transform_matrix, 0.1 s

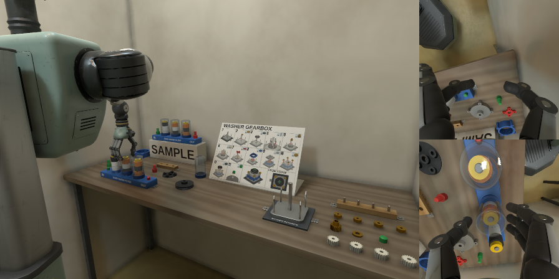R 584 85 956, -1 0 -100, -89 45 1, 63, tips 0 -41 145, 23 39 146, 0 40 147, -23 39 146. L 580 403 987, -1 0 -100, 67 74 0, 48, tips 0 34 129, 23 -101 131, 0 -32 131, -23 -100 131. Base. Camera -493 -546 1291, 96 18 -22, 18 -98 -3
right matrix: -0.450 -0.893 -0.014 0.584 -0.893 0.450 -0.004 0.085 0.009 0.010 -1.000 0.956; gripper: 0.063; thumb: 0.000 -0.041 0.145; index: 0.023 0.039 0.146; middle: 0.000 0.040 0.147; ring: -0.023 0.039 0.146
left matrix: -0.738 0.675 -0.006 0.580 0.675 0.738 0.003 0.403 0.006 -0.002 -1.000 0.987; gripper: 0.048; thumb: 0.000 0.034 0.129; index: 0.023 -0.101 0.131; middle: 0.000 -0.032 0.131; ring: -0.023 -0.100 0.131
base: 0.000 0.000 0.000

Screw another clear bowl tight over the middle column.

right matrix: 0.003 -1.000 -0.013 0.584 -1.000 -0.003 -0.011 0.085 0.011 0.013 -1.000 0.956; thumb: 0.000 -0.042 0.145; index: 0.023 0.040 0.146; ring: -0.023 0.039 0.147
left matrix: -0.738 0.675 -0.006 0.580 0.675 0.738 0.003 0.404 0.007 -0.001 -1.000 0.987; index: 0.023 -0.103 0.129; ring: -0.023 -0.103 0.129
